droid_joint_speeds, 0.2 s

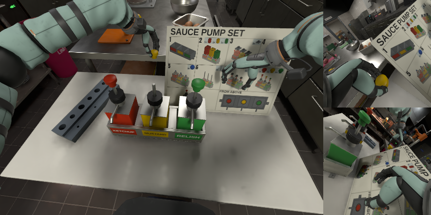R joints 67 67 -34 103 120 -86 12, 539 -197 169, 0 1 -100, 49 87 0, 50, tips 12 8 104, 20 70 105, 5 70 105. L joints 97 52 -65 76 107 -70 50, 663 92 201, -9 -23 -97, -93 36 0, 26, tips 13 -18 105, 19 -57 105, 5 -55 106. Torso joints 173. Base. Head 6 41. Camera 189 8 480, 59 7 -80, 10 -100 -2

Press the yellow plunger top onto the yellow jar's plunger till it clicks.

[0.00, 0.00, 0.00, 0.00, 0.00, 0.00, 0.00, 0.38, 0.000, 0.000, 0.000, 0.000, 0.000, 0.000, 0.000, 0.000, 0.000, -0.12, 0.23, 0.41, 0.43, 0.91, -0.42, -1.02, 0.87, 0.000, 0.000, 0.000, 0.000, 0.000, 0.000, 0.000, 0.000, 0.000, 0.000, 0.000, 0.000, 0.00, 0.00, 0.00]
